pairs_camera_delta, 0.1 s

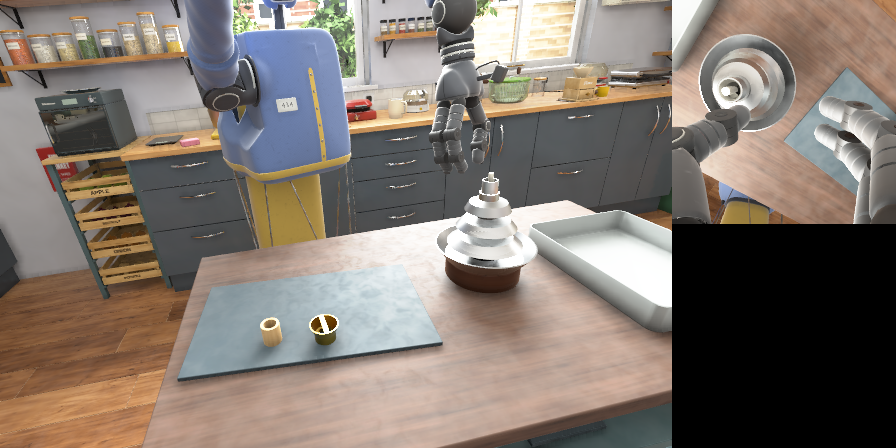R 257 -130 704, 17 96 24, -75 28 -60, 66, tips 0 -45 177, 15 44 178, -15 44 178. Base. Camera 1275, -8 -90 -42

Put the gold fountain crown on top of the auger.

position x=-46 y=+22 z=-18 rotation rx=-3.8 ry=+2.5 rz=-3.4 grip=+1 thumb thumb_x=+0 thumb_y=+0 thumb_z=+0 index index_x=+0 index_y=+0 index_z=+0 middle middle_x=+0 middle_y=+0 middle_z=+0
